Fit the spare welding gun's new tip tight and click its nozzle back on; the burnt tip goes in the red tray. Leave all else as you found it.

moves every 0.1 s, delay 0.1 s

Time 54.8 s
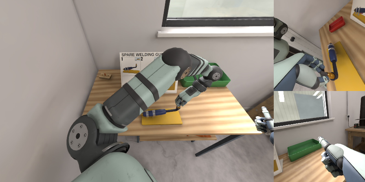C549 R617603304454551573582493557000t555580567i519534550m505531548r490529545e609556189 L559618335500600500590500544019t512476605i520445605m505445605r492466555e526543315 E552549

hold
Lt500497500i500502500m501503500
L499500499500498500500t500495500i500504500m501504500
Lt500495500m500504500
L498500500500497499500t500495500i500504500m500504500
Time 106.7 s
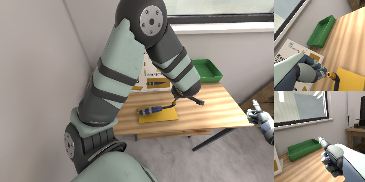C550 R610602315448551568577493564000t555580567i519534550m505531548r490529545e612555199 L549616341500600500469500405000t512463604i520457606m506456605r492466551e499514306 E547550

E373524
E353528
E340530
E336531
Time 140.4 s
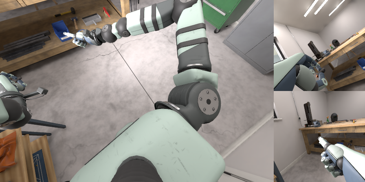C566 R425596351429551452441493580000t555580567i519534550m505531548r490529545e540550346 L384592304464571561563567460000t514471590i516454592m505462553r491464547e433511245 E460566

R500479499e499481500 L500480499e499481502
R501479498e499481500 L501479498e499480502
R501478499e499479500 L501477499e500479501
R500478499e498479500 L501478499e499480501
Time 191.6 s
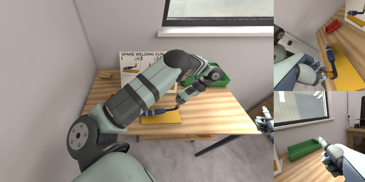C549 R617603304454551573582493557000t555580567i519534550m505531548r490529545e609555189 L558619336500600500593500536001t514468604i520453605m505456605r491463547e526544315 E552549

L498500500500476499500t500500499i500499500
L497500500499458499500t500501499m500499499
L497500501499447499500i500499500
L497499501499444499500t500501500i500498500m500498500
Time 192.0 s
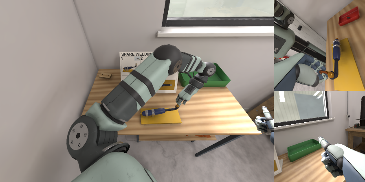C549 R617603304454551573582493557000t555580567i519534550m505531548r490529545e609556189 L558619336500600500569500572005t513470604i520452605m505454605r492464547e521544321 E552549

L498499500499444499500t500505500i500494500m500493500r500500501
L499499500499444499500t500506500m500491500r500501504
L499499500500445499500r500502505
L499499500500445499500m500497501r500502505
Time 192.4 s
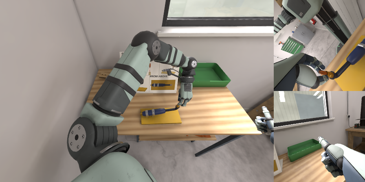C549 R617603304454551573582493557000t555580567i519534550m505531548r490529545e609556189 L558619336500600500484500599017t513475604i520446605m505445605r492466551e502536331 E552549

L499499500499445499500m500500501r500501504
L499499499499445499500r500500503e461484504
L499499499499445499500t499500501m500501500
L499498500500445499500
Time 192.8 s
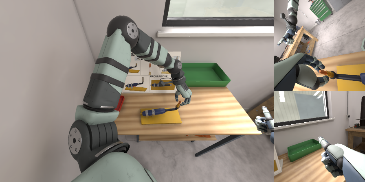C549 R617603304454551573582493557000t555580567i519534550m505531548r490529545e609556189 L558619336500600500424500565018t513476604i520446605m505445606r492467555e489529333 E552549

L499499500500444500500
L500499499499445499500
L501498498500446499500
L501498499500446499500
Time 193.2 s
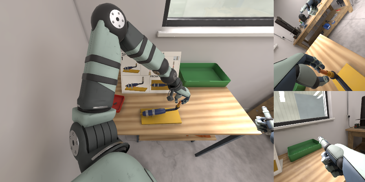C549 R617603304454551573582493557000t555580567i519534550m505531548r490529545e609556189 L558619336499600500402499480018t512476605i520446605m505445606r492466555e484520326 E552549

L501499499500447499500e533491477
L500499498499449499500
L500499499499449499500
L500499499499446499500e552503463
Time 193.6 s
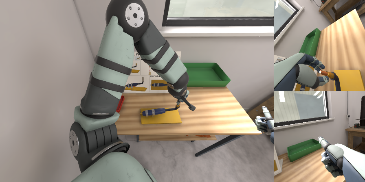C549 R617602304454551573582493557000t555580567i519534550m505531548r490529545e609556189 L558618336500600500435500424018t512476605i520446605m505445606r492466555e494517318 E552549

L499500498499444500500
L499500499499444500500
L499500500500444499500
L498500500500444499500
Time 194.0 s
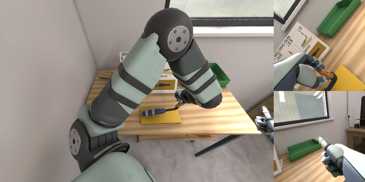C549 R617603304454551573582493557000t555580567i519534550m505531548r490529545e609556189 L558618336500600500520500402018t512476605i520446605m505445606r492466555e517522303 E552549

L498501500499455500500
L498500499499476500500
hold
L497499500
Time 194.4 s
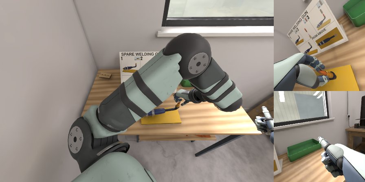C549 R617603304454551573582493557000t555580567i519534550m505531548r490529545e608556189 L558619336500600500559500419018t512476605i520446605m505445606r492466555e524528301 E552549

hold
hold
L499500501500501500500t500497500i500502500m500502500
L499500500500502500500t500494500i500505500m500505500
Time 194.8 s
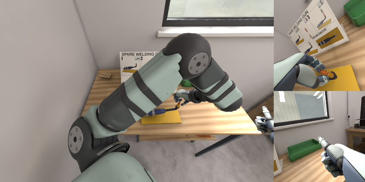C549 R617602304454551573582493557000t555580567i519534550m505531548r490529545e609556189 L558619336500600500558500419018t512476605i520446605m505445606r492466555e524528301 E552549

L498499500500503500500t500494500i500505500m500505500
L498499500500503500500t500494500i500505500m500506500
L498499500500504500500t500494500i500506500m500506500
L498500500500505500500t500494500i500506500m500506500
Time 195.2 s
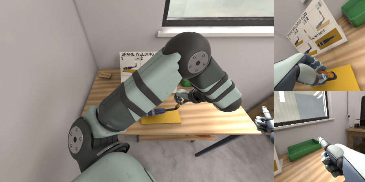C549 R617603304454551573582493557000t555580567i519534550m505531548r490529545e609556189 L558619336500600500555500416005t513469605i520451606m505452606r492466555e524528301 E552549

L498500500500508500500t500497499i499502499m500501499
L499500500500514500500t501493497i499502498m500502498
L498500500501530500500t501489495i499504498m500504497r500500498
L498499501501546499500t501487495i499506498m500506497
